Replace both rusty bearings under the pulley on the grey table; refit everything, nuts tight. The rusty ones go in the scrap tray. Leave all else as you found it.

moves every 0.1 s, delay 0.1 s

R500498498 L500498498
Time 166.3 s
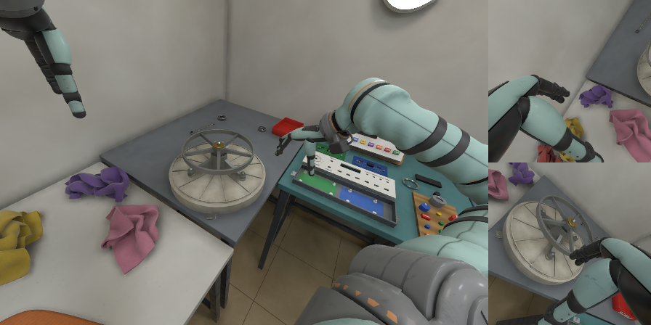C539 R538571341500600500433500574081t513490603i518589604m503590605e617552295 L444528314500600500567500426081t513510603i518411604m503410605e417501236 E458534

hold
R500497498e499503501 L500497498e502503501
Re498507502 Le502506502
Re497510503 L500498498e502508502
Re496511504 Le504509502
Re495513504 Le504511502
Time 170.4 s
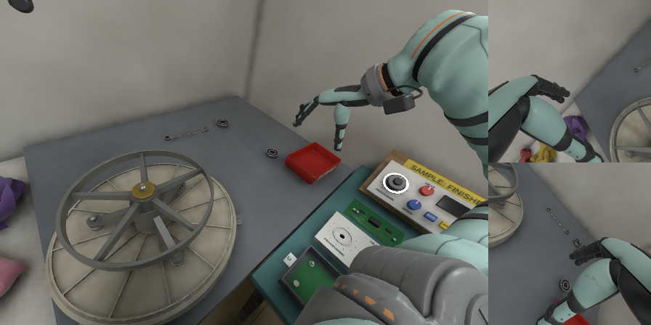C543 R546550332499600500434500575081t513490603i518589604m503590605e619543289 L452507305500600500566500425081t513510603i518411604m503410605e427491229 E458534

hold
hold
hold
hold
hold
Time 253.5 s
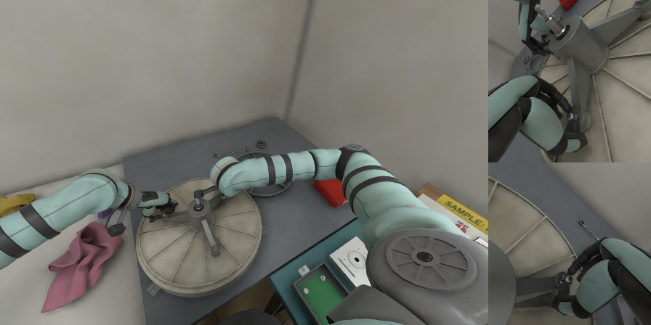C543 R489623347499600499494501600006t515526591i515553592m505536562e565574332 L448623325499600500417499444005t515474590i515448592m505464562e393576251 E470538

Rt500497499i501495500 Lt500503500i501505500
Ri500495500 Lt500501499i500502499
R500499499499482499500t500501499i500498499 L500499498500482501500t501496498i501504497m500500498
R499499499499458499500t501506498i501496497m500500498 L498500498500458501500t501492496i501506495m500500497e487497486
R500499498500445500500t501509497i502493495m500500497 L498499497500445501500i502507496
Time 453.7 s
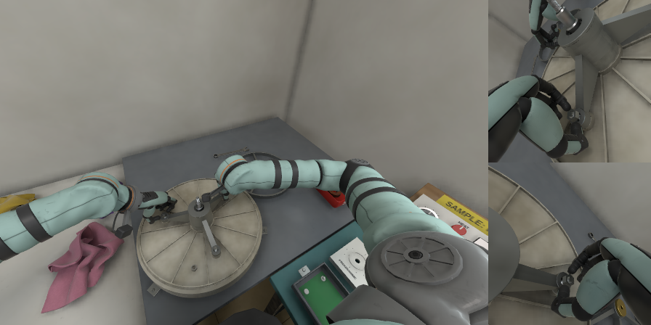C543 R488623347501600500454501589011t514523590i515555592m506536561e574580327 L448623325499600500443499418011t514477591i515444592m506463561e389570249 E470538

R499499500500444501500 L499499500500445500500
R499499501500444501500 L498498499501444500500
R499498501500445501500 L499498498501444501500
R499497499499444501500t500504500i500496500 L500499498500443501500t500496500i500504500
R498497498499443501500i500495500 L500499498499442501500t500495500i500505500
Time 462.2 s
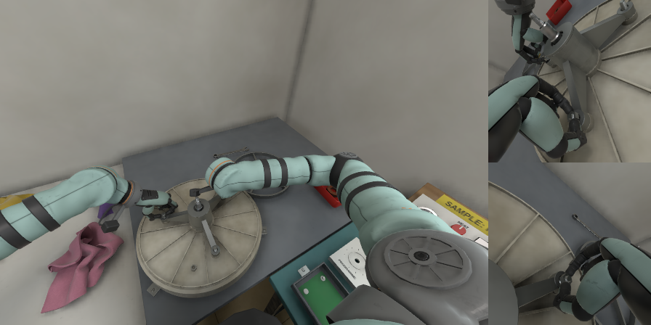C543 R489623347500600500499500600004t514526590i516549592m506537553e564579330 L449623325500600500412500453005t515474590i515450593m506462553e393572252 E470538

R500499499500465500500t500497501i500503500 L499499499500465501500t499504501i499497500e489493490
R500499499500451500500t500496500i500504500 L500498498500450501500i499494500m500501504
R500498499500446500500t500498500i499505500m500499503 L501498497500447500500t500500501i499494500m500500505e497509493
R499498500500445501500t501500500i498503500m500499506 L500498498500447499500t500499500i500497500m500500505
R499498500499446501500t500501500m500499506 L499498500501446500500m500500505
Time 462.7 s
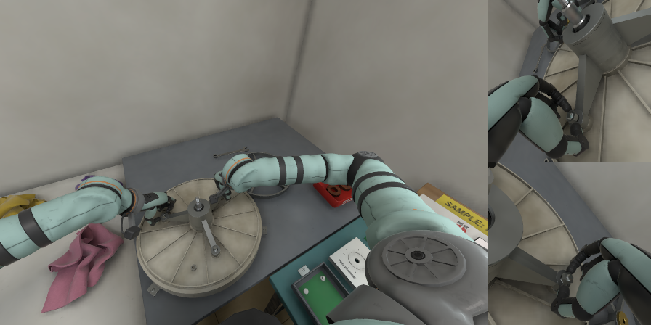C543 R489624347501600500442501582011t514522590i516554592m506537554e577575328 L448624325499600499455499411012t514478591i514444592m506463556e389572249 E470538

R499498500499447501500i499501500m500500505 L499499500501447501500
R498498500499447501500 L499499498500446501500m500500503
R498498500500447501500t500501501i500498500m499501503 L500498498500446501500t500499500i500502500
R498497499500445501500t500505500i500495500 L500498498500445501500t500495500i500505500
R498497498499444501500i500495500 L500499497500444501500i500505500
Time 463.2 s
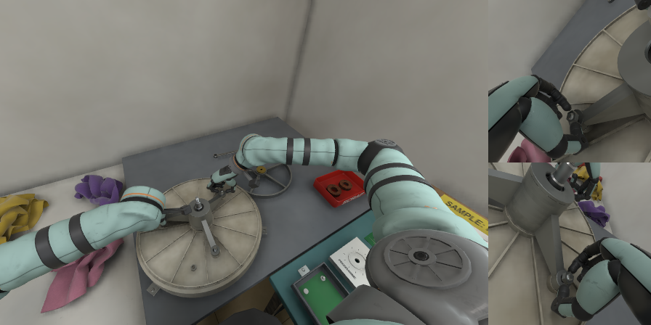C543 R488624348501600501400501493011t514523590i515556592m506536561e579568329 L448623324501600500553499415011t514477590i515444592m506463562e401578258 E470538

R498497497499462501500i500500499 L500498498500462502500i500505500
R499498497500485501500 Lt500503500i501505500
R500498497500497500500 Li501505500
R500498497500501500500t500497500i500499500 L500499497499501500500i501506500
R500499499500520499500t501500499i501496499m500500499 L500499498499519499500t500498499i500503498
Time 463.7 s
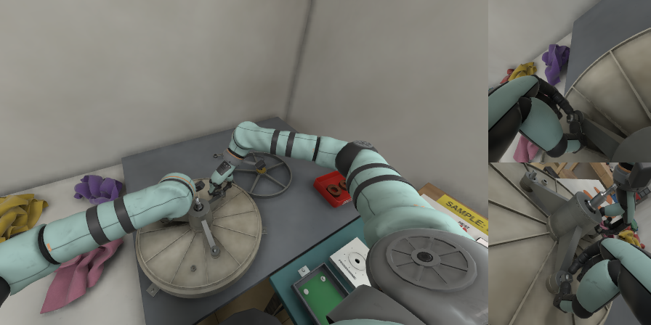C543 R488623347499600500419499441006t514527590i515554591m505537562e570571331 L448623324499600500590501455006t514476591i515451592m506463562e411576265 E470538

R501499500500544499500t501504498i501493498m500500497 L500499499500543499500t501493498i501505496m500500498
R501498499501554500500t501508496i501491496 L501499499501554500500t501490496i502508494m500500497
R501497498501554501500t501507497m500500497e520490494 L501498498501555500500
R501497497501553501500t501507497i501493497m500500497e511505494 L500498499500555500500t501492497i501509496m500500497
R501497497501553500500e501519495 L501498499500554500500i501510495
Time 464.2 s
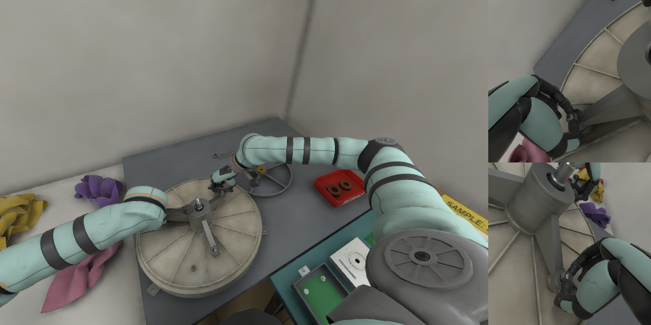C543 R488624347501600500401501511002t514528589i515550590m505537559e581566328 L448623324500600500537500407003t514473590i517452591m506463560e399580254 E470538

R500497498501554501500m500500497 L501498499501554499500m500500497
R500497499502555501500t502507498i502492497 L500498499500555499500
R501497499502556500500t501505498i501495498m500500499 L500498499500556499500t501496498i499506496m500500499
R501497499501557500500t500501500i500499500m500500501 L500498499500556498500t501499499i498501499m500500501
R499497499501549500500t500500499i499501500m500500502 L500497499501549498500t501501500i498499500
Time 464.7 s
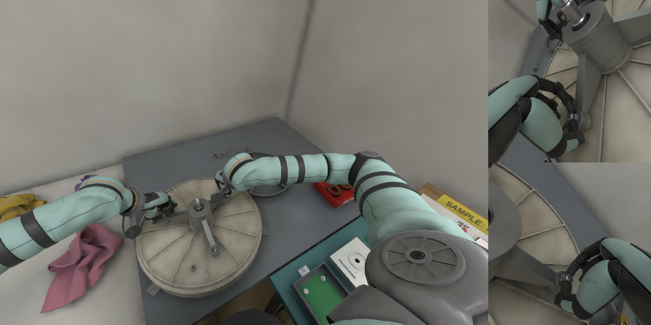C543 R489624347500600499459501591002t514529590i516549591m505537555e574577328 L448624325499600499438498422002t513473590i519453592m506463556e390573249 E470538

R499497499502527499500t500499499i499502499 L500497499501527498500t500502500i499499500
R499497499502501499500t500499500i499503500 L500498499500501499500t500503500i500499499m500500501
R500498499500473499500t500498500i499503500 L500498499500473501500t500503500i500498499
R500498500500454500500 L499498498500453501500t500503500i499494499m500500502
R500498500500446500500 L500498497500446500500t500501501i498493500m500500503e493497492
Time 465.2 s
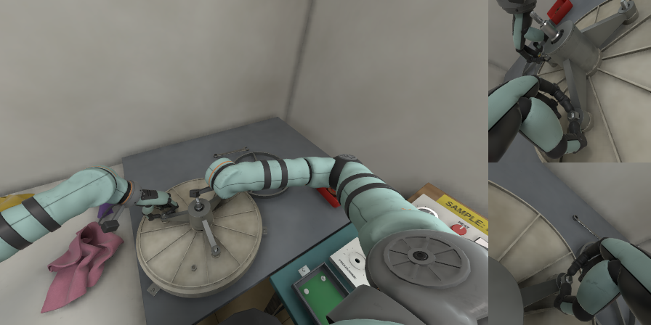C543 R489623347501600500484501599006t513526590i515553591m505537557e568580329 L448623325499600500420499440007t514476590i517449592m506463558e392572251 E470538

R500498499500443500500t501499500i500501500m500500501 L501498498501445499500i498496500m500500503
R499499500499443501500t501499500i500502500m500500503 L500499499501444500500m500500503
R499499500499444501500 L499499499500444500500
R498497501500445501500m500500502 L499498499501445500500
R498497501500446501500t501500501i500500501m500500503 L499498499500445501500t501499500i500501500
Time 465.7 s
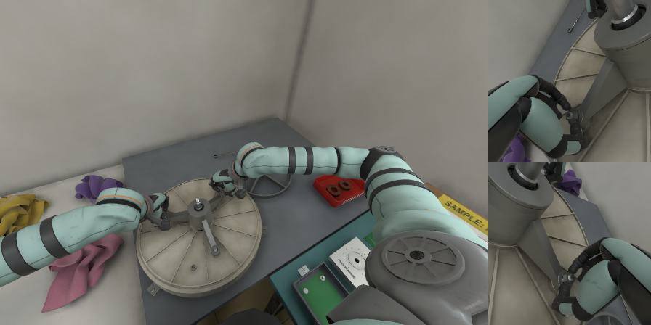C543 R488624347501600500406501535009t514524590i515555591m505537560e582570328 L448624325501600499512499401011t514477591i515443591m506463562e394575253 E470538

R498497499499446501500t500504501i500496501 L500499498499445501500t501495500i500505500e537502530
R498497498499444501500t500504501 L501499497499444502500
R498497497499459501500t500504500i500495500 L501498497500460502500i500505500
R499498497500483501500i500501500 L500497498500484501500t500503499i501505500
Li501505500
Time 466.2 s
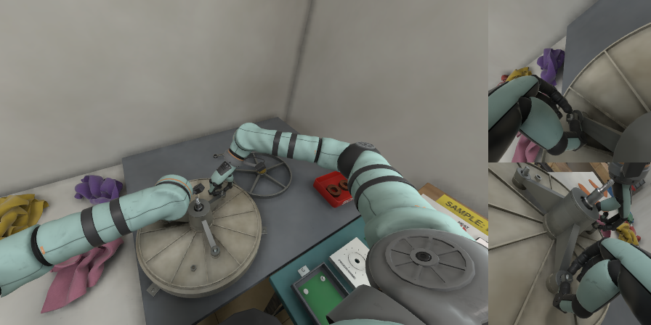C543 R488623347500600500418499443004t514527591i515552592m505537562e570572331 L448623324500600500588500453005t515473591i515448591m506463562e410575265 E470538

R500498498500501499500t500499499i500497499 Li501505500
R500498499500518499500t500502497i501493497m500500498 L500499499500517500500t500498500i500502499
R500499500501542500500t501506496i502490495m500500497 L500499499500541500500t500494498i500504496m500500498
R501498499501553500500 L501498499500553500500t500491497i501507495m500500497e466507473
R502497499500555500500t501507498i501492497m500500497 L501498499501555500500
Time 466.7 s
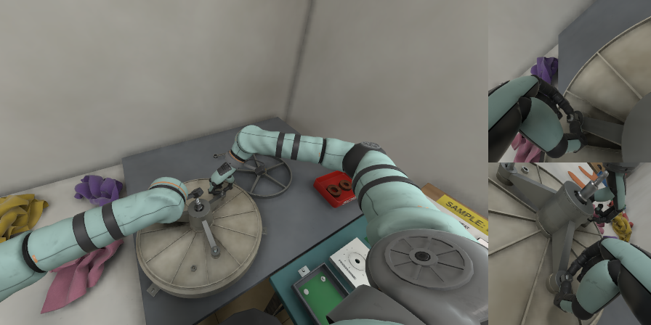C543 R488624347500600500405501468002t515528589i515550590m505537561e576570329 L448623324500600500573499431005t515475590i515452591m506463562e406578261 E470538

R501498498500553501500e512502494 L500498499501554500500t501492497i502509496m500500497
R501498498501553501500i502491497m500500497e503520493 L500498499500554500500
R501497498501554501500t501508497 L501499499500554499500m500500497
R501497498501555501500m500500497 L501499499500554499500
R501498498502556501500t501505497i500494497m500500499 L500498499500555499500t501495498i500506497
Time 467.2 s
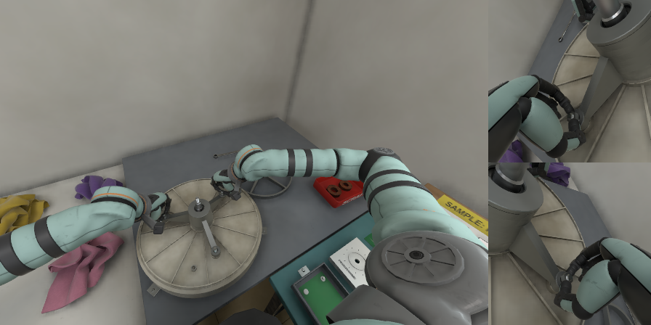C543 R489624347501600499423501564002t514529590i516549591m505537557e580573327 L448624325499600499477499403003t514473590i517451592m506463557e391574249 E470538

R500498498502557500500t501501499i500499499m500500501 L500498500500555499500t501499500i500501500m500500501
R500497498502551500500t500499500i499501500 L501497500501550498500t500501500i500499500
R499497499502530500500t500499500i500502500 L501497499501530498500t500502500i500499500
Rt500499500i500502500 L501498499500510499500t499503500i500498500m500500501
Rt500498500i499503500 Lt499503500i500498499
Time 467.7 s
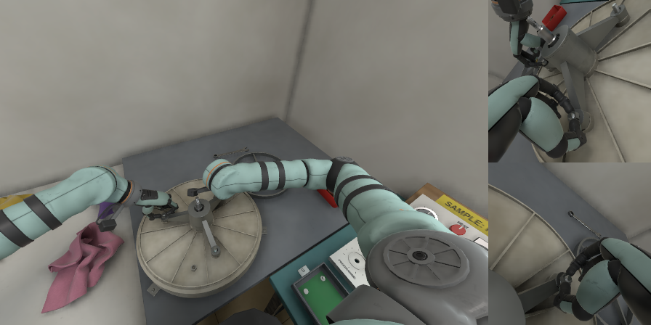C543 R489624347500600500502500600005t514526590i516550592m505537557e564582329 L449624325500600501410500456005t515474590i516450592m506463557e393573253 E470538

Rt500497499i499504500 Lt499504500i500496499
R500498499t500496499 Lt500502500i499495499m500500501
Rt500498500i500502500m500500501 Lm500500503
R500498498t501500501m500500503 L499499499m500500503
R500498498i500501500m500500504 Li499500501m500500503
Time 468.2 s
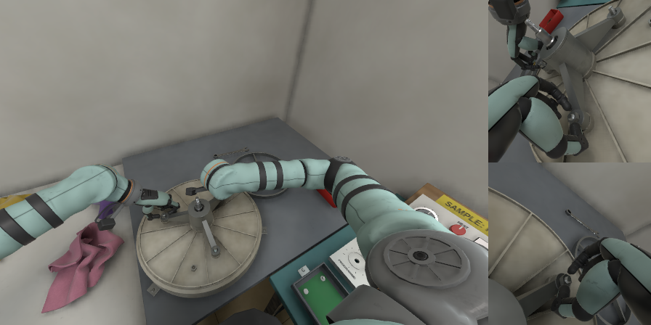C543 R489623347500600501504499600011t514522590i515555592m505537557e563582330 L449624325500600500410500457011t514478590i516444591m506463559e393573253 E470538

Rm500500504
Ri499501500 Li499500500
Lt500500501
Rm500500501
R500499499499486499500 L500499499500485500500
R499499499499463499500 L499499499500462501500e488492490
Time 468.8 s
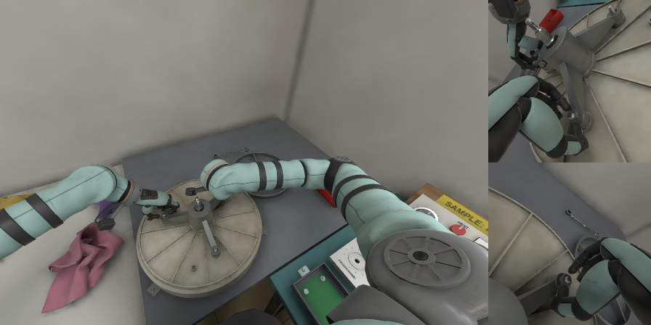C543 R489623347500600501504499600011t515523591i514556592m505537562e563582330 L448624325500600500410500457012t514478591i514444591m506463562e393573253 E470538

R499498499500449501500 L500498498500450500500
R500498499500446501500 L502497497500447499500e498509494
R500498500500446501500 L501498498500446500500
R499498500499445501500 L499499500501445500500
R499498500499444501500 L499499500501444500500
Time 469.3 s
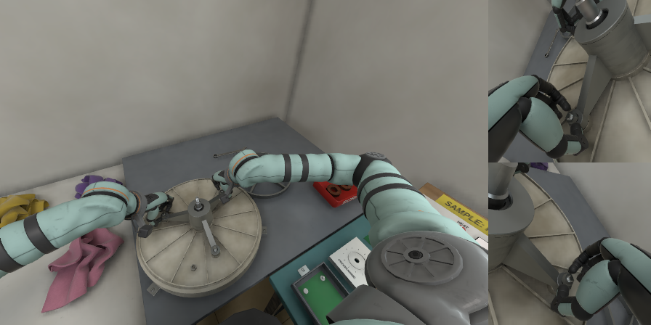C543 R488624347501600500425501566011t515523591i514556592m505537562e579575327 L448623325500600499476499403012t514478591i514444591m506463562e390573250 E470538

R499498500500444501500 L499499499500443501500
R499498500500444501500t500503500i501497500 L499498498500443501500t500496499i500503500
R498497499499443501500t500505500i501495500 L500498497500443501500t500495499i500505500
R498497498499448501500 L501498497499448502500t500495500
R498497497499469501500i500495500 L501498498499470502500t500502500i500505500
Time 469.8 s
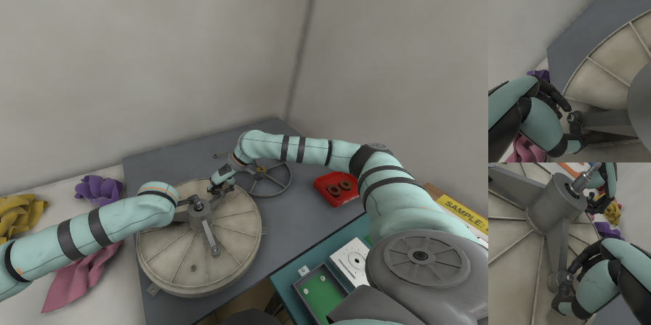C543 R488623347500600501406500465007t515525591i515554592m505537562e575571330 L448623325501600500575499433008t514475590i515446592m506463562e406578261 E470538

R499498498500490500500i500495500 Li500505500
R499498498t500496500i500497500 L499498497500498500500i500505500
R499498498500505499500t500500498i501497498m500500499 L500498497500505500500i500505500
R501499499500527499500t500505496i501495496m500500497 L500499499499527500500t500498499i500502498
R502499500501548499500t501509496i502493495 L500500499499547500500t501494498i501505496m500500498e470509476
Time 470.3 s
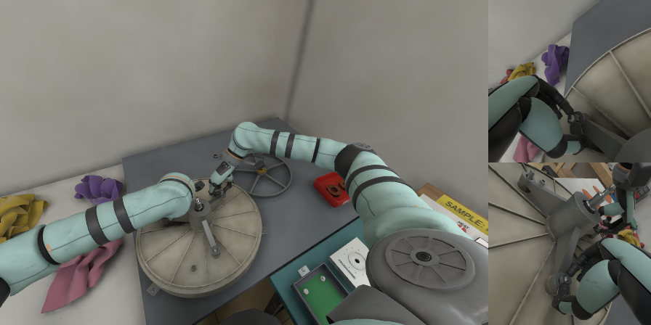C543 R487623347500600500417499444005t515525591i515549592m505537562e570572331 L448623324500600500588500453007t514477590i515452593m506463562e411577265 E470538

R502498499501555500500t501507497i501493496m500500497 L500499499501554500500t501491497i502508495m500500497
R501497498501554501500t501507498i501491496m500500497e518493494 L500498499501555500500
R501497497501553501500e508511493 L500498499500554500500t501492497i502509496m500500497
R501497498501553501500t501507498m500500497 L501498499500554499500t501492497i501510495
R501497499501554501500t501508497i502490495 L501498499500554499500m500500497
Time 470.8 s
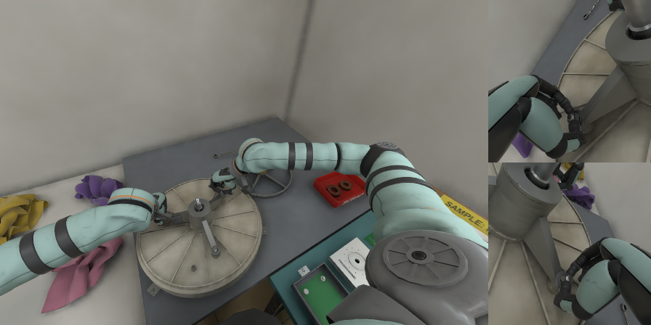C543 R488624347501600500407501537002t514528589i515549591m505537557e582570327 L448624325499600499511499401003t514474590i517452592m506463559e395577252 E470538

R500497498501556501500t501507497i502491495 L500498499500555499500
R500497498501556501500t501503499i501496498 L499498499500555499500t500496498i501505497m500500499
R500497498502556500500t500500499i499500500m500500501 L499498500501555499500t499500500i501500500m500500502
R500497498502543499500t500499500i499501500 L500498500501543498500t499501500i501499500m500500502
R499497498502520499500t500498500i500502500 L500498499500520498500t499502500i501498500
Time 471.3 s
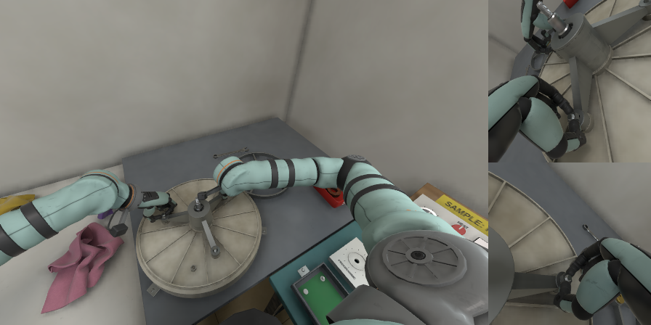C543 R489624347500600499486501599003t515527590i515549592m505537555e567580329 L448624325498600500419499442004t514474590i515452592m506463556e391573251 E470538

R499497499501493499500t500498500i500502499 L500498499499492499500t500503500i501498499
R500498499500466500500t500497501i500503500 L500499498499465500500t500504500i501497500
R501499499500450500500t499496500i499503500 L500499497500450501500i499494499m500500502e488494489
R500498499500446500500t500498500i499504500m500500503 L501498497501447500500t501500500i498495500m500500503e497511492
R499498500500445501500m500500504 L499498499501447500500m500500503
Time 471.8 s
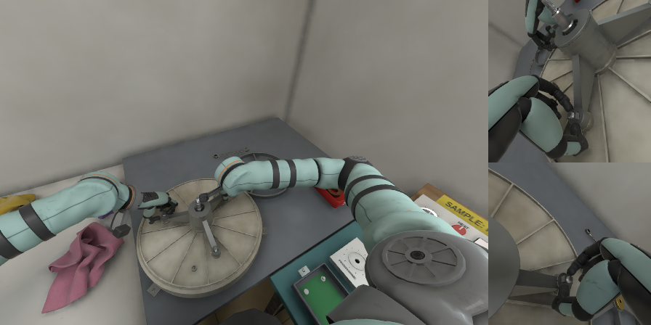C543 R489624347501600500460500592009t514523590i515553592m505537556e573579328 L448624325499600499438499422011t514478590i517447592m506463558e390571249 E470538

R499499500499444501500m500500504 L498498500500445500500t500499500m499500502
R499499501499444501500m500500503 L499499499500444500500m499500502
R499498501500445501500m500500502 L499499499500444501500
R499497500500445501500t500503500i500497500m500500502e485503506 L500498498500444501500t500497500i500503500m500500501
R498497498499443501500t501505500i501495500m500500501 L500498497500443501500t500495500i500505500
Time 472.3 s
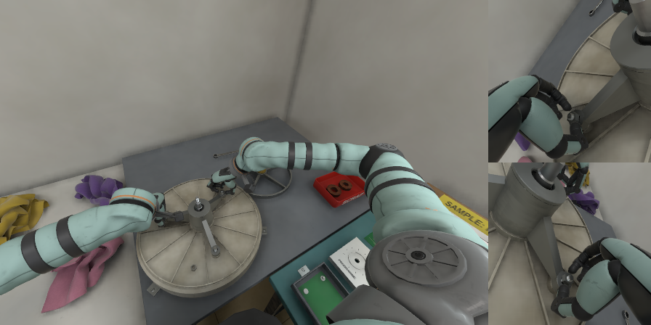C543 R488624347501600500401501510011t514523590i514556592m505536561e581569328 L448624325501600499537499407011t514477590i515444592m505463562e398578255 E470538

R498497498499446501500i501495500 L500498498500446502500i500505500
R498497498500466501500t500503500i500495500 L500498498500467502500t500499500i500505500
Ri500495500 L500498498499489501500t500503500i500505500
Rt500497500i500499500 Li501505500
R500498498500504499500t500501499i501497498m500500499 L500498498500504501500i501506499
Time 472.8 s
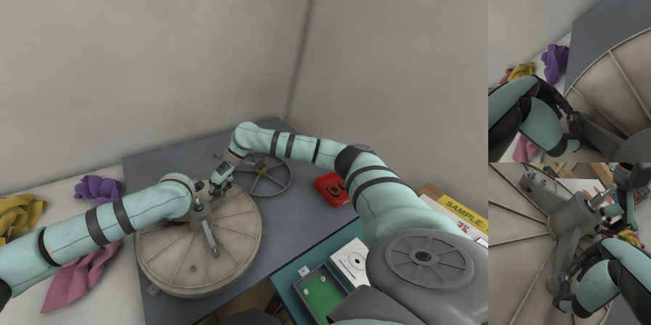C543 R487623347499600500419499441004t515527591i515550592m505536562e570573331 L448623324500600500590500456006t514475590i515450592m505463562e412578265 E470538

R500499499500525499500t500505497i501494496m500500497 L500499499500525500500t501497499i501503498m500500499
R501499500500547500500t501508496i502492495 L500499499500546500500t501493498i501506496m500500497
R502498499501554500500m500500497 L501498499500554500500t501490496i501508494
R502498498501554500500t501508497i501491496m500500497 L501498499500555500500m500500497
R501498498500553501500 L500498499501554499500t501491497i502510495m500500497
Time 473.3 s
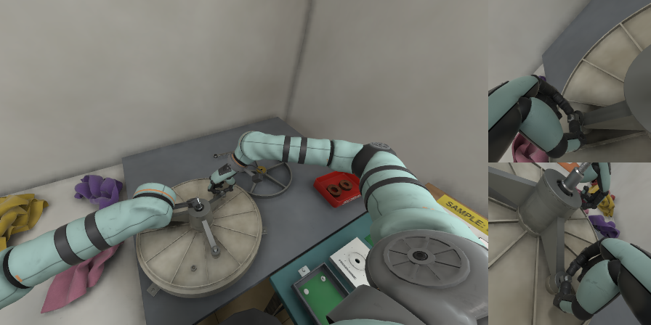C543 R488623347501600500400501495003t515527589i516549591m505536559e579569328 L448623325500600499551500414004t515474590i515452592m505463560e402581257 E470538

R501498498501553501500m500500497e499513497 L500498499501553499500
R501498498501554501500i502491495 L500498499500554499500m500500497
R501498498501556501500m500500497 L500499499500555499500i502510494
R501498498501557500500t500503499i501495498m500500499 L500499499500556499500t500496498i501505497m500500499
R500498498501558500500t499500500i499500500m500500502 L500498500500557499500t500501500i500501500m500500502
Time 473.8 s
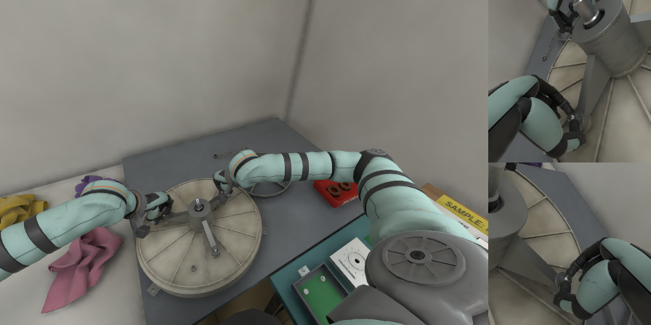C543 R489624347500600499444501583002t515528590i515549592m505536555e577575328 L448624325499600499452499412003t514473590i515452592m505463556e390575248 E470538

R499497498502544500500t500499500i500501500m500500502 L500498500501544499500i500499500m500500502
R499497498502520499500t500498500i500502500 L500498499501521498500t500502500i500498500
R500498499501492499500t501498500i500502500 L500498499500492499500t500502500i500498499
R500499499500464500500t500497501i499503500 L499499499499463501500t500503500i500498499
R500499499500449500500t500496500i499504500 L499498497499448501500t499504500i499494499m500500502e488492490
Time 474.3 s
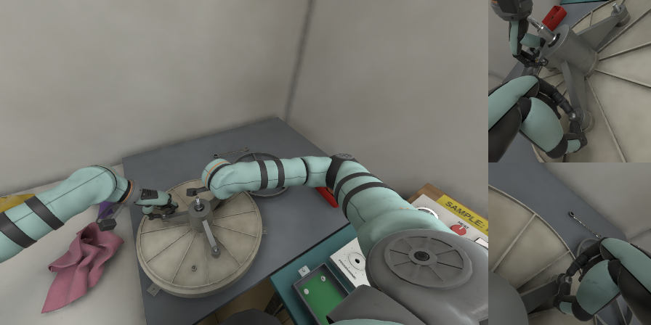C543 R489623347500600500495500600006t514526590i515551592m505536556e565580330 L449624325500600500414500450007t515476590i515450592m505463557e393574251 E470538

R500498499500444500500t500498500i500504500m500500501 L501498497501445500500t500501500i499494500m500500503
R500498500500443500500m500500503 L500499499501444500500m500500504
R499499500499445501500i500501499m500500504 L499499499501445499500i500499500
R498498500499446501500m500500504 L499498499501446500500
R499497501500447501500m500500503 L499498499500446501500m500500501
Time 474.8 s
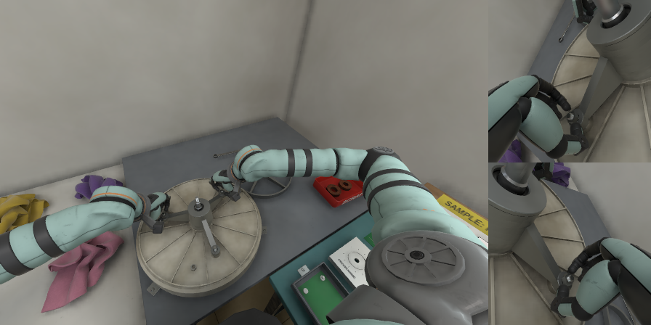C543 R488624347501600500412501547011t515523590i515556592m505536559e581571328 L448624325500600500498500400012t514478590i514443592m505463561e392575251 E470538

R499497500500447501500t500503500i500497500m500500502 L500498499500446501500t500497500i500503500
R498498499499445501500t500505500i500495500 L500498498500444501500t500495500i500505500
R498498498499446501500 L500499497499447501500i501505500e537493529
R498497498499466501500i501495500 L501498498500467502500t500501500i501505500
Ri501495500 Lt500503500i501505500
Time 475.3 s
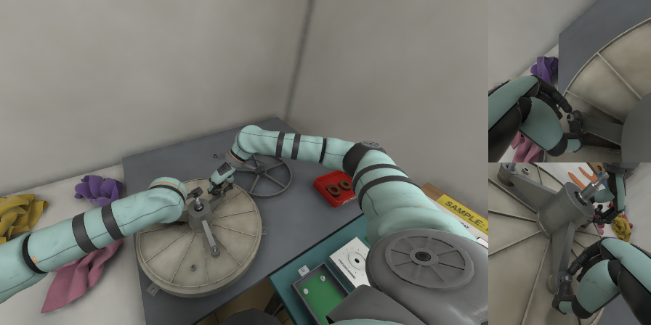C543 R487623347499600500414500449005t515526590i515552592m505536562e572571331 L448623324501600500585499447006t514474591i515448592m505463562e409577264 E470538

Rt500498500i500499500 Li500505500
R500498497501500499500t500502498i500497497m500500499 L500498497499500500500t500501500i500502500
Rt501506497i501494496m500500497 Lt500496499i500503498m500500499
R500499499500500500500t501508496i502493496 Lt501492497i502506495m500500497
Rt501508497i501492497m500500497 Lt501491496i502509494
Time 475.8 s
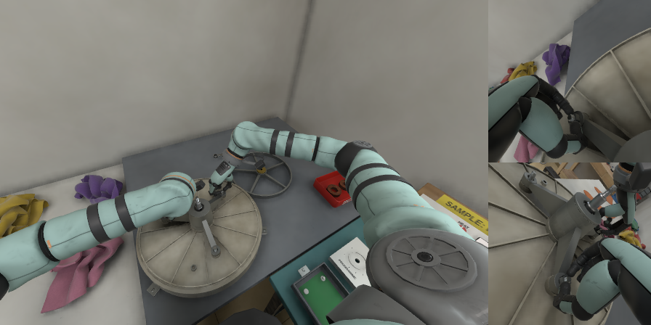C543 R487623347500600500419500441003t514527590i515549591m505536561e570571331 L448623324499600500590500456006t514476590i515451592m505463562e412575266 E470538

R501499499500504500500t501508497m500500497 L500499498500504500500m500500497
R501499499501525500500 L500499499500525499500t501495498i501506497m500500497
R501500500501547499500i502491496m500500497 L500499499500546499500t501494498i501507497
R502499499500555500500 L500499499501554500500t501493497i501508496m500500497
R502499498500554501500 L499499500501555500500t501492497i501509495
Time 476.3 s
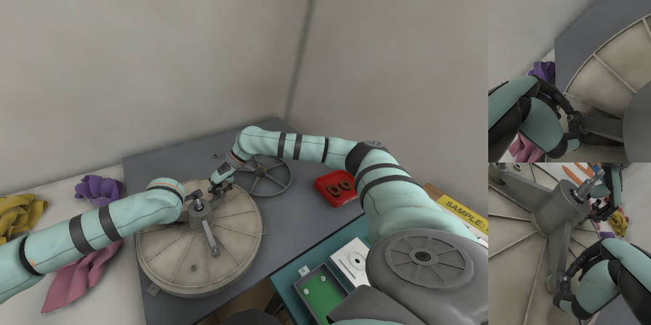C543 R488623347501600501403501474003t515527590i515549591m505536556e577569330 L448623325500600499568499427003t515473590i516452592m505463557e405579261 E470538

R501500497500553500500i501491495m500500498e509509494 L499499500500555500500m500500498e469489476
R501500497500553501500 L500499499501554500500m500500498
R501499498501555501500 L500499499501554499500
R501499499501556501500m500501499 L500499499500555499500
R501499498501556501500t500504499i501495498 L499498500501556499500t500496499i501505498
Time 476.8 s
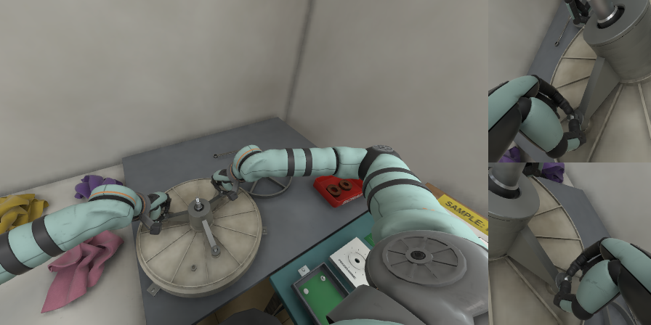C543 R488623347501600499428501569002t515528590i515549592m505536554e579572328 L448623325499600499472499404003t515473590i515452592m505463554e391574249 E470538

R500499498501556500500t499500500i501500500m500500501 L499498500501556499500t500501500i500501500m500500501
R499498498502545500500t499499500i500501500m500499501 L500498500501545499500i500499500
R499498499502522500500t500498500i500502500 L500498500501522499500t500502500i500499500
R500498499501496500500t500497500i499503500 L500498500501495500500t500503500i500498499
R500499499500469499500t500497501i499503500 L499498499500468500500t500504500i500497499
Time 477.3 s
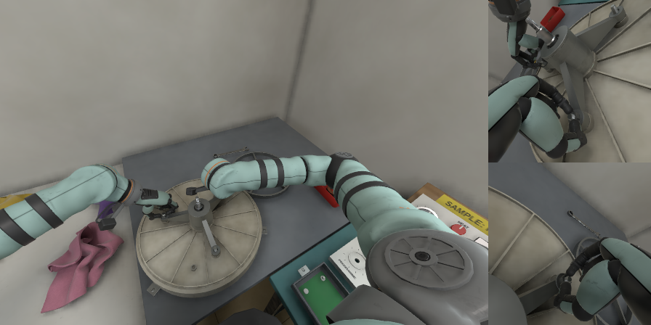C543 R489623347500600500503500600005t514526590i515551592m505536554e563579331 L449623325500600500410500456005t515474590i515450592m505463555e394573253 E470538

R500499499500451500500t500496500i499504500 L499498498500451500500i499496500e488493489
R500498499500446500500t500499500m500500504 L501498497500448500500t499501500i499495500m500500501e497509492
R500498499500445500500m500500505 L501498498500447500500m500500504
R499498500499445501500m500500505 L499499499501445500500m500500505e514517508
R498498500499445501500t500500501m500500504 L498499500501444500500t500499501m500500505
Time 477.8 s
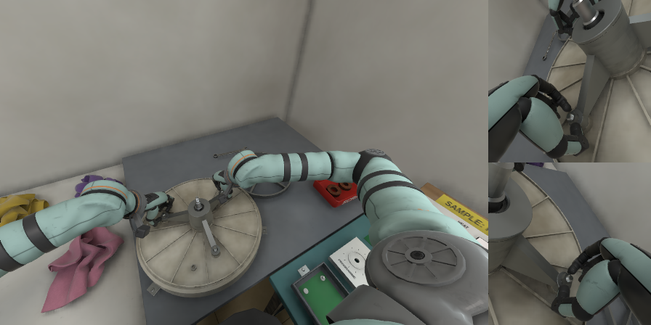C543 R488623347502600500427501569010t514523590i514555592m505536557e579573328 L448623325500600499472499404011t514478590i514444591m505463556e390574249 E470538

R498498500499445501500m500500503e498492503 L499499499500445500500m500500504
R498497500499446501500t500501500i500498499m500501503 L500499498500446501500i500502500
R498497499499445502500t501505500i501494500 L500499497500444502500t501495500i501505500
R498497498499445501500 L500498497500444502500e539497529
R498497497500462501500i501495500 L501497498500462501500i500505500
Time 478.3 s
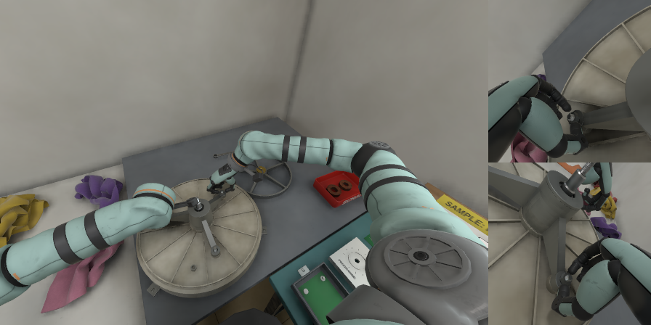C543 R488623347501600500404501472008t514525590i515553592m505537562e576570330 L448624325501600500570499429009t514476591i515446592m505464562e405580260 E470538

R499498498500485501500i500500499 L500498499499486501500t500503499i500505500
Rt500500499i500497498m500500499 Li501505500
R499498498500502500500t500503497i501493496m500500497 L500498497500501500500t500503500i501505500
R500498498500520499500t501506496i502491495 L500499498500520500500t500498500i500502499
R501499500501544499500i502492496m500500497 L500499499500543500500t501494498i501505496m500500498
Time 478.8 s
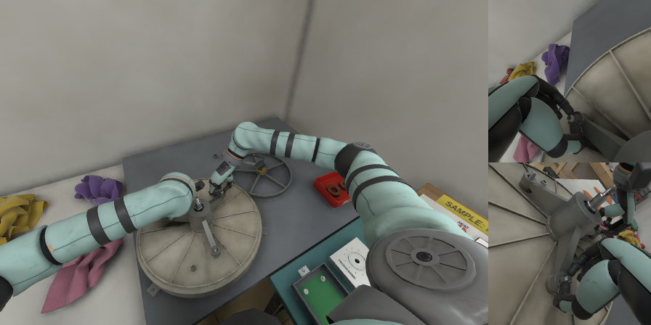C543 R487623347499600500419499442004t515527590i515549591m506537561e570572331 L448623324500600500589500455007t515477590i516452592m505463562e412577265 E470538

R502499499501554500500t501508496i502491496m500500497 L500499499500554500500t501491496i502508494m500500497
R502498498501554501500t500508497 L500498499500555500500
R501499497500553500500m500500497e511504494 L500498499501554500500t500491496i501509495m500500497e468490476
R501499497500553501500e501521494 L501498499501554499500
R501499498501554501500 L500499499500555499500t501492497m500500497
